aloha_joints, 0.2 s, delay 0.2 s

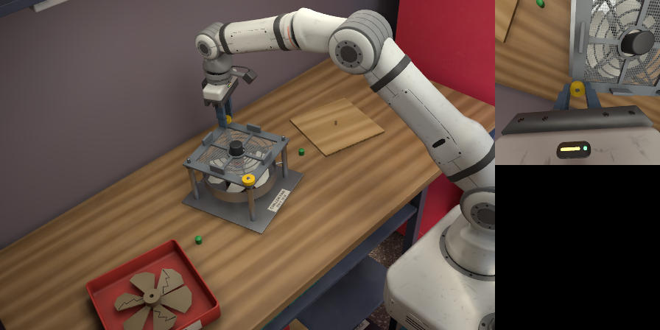R joints -14 44 65 0 72 167, 707 163 150, 0 0 -100, -46 89 0, 28. Torso joints 481. Camera -188 773 941, 60 -44 -66, -66 -75 -9
[-0.248, 0.764, 1.128, -0.002, 1.249, 2.908, 0.25, 0.481]

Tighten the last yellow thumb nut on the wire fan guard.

[-0.249, 0.766, 1.126, 0.000, 1.249, 2.904, 0.35, 0.481]
